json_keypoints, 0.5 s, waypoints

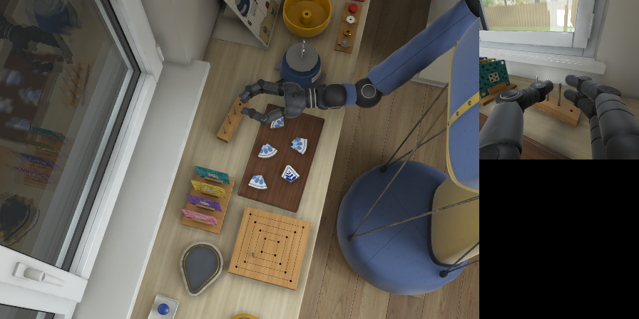R 659 -118 99, 98 20 -7, 20 -98 -1, 20, tips 0 -22 176, 15 20 178, -15 20 178. Camera 506 577 1625, 9 -32 -94, -99 -15 -5
{"arm": {"points": [542.1, -141.6, 106.9, 655.5, -98.3, 99.1, 663.4, -137.2, 98.8], "thumb": [0.0, -21.9, 176.5], "index": [15.2, 20.4, 178.1], "middle": [-15.2, 20.2, 178.1]}}

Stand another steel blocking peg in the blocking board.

{"arm": {"points": [566.8, -139.2, 77.1, 680.4, -96.3, 70.6, 688.1, -134.7, 70.4], "thumb": [0.0, -22.0, 176.4], "index": [15.2, 20.5, 178.0], "middle": [-15.2, 20.1, 178.1]}}
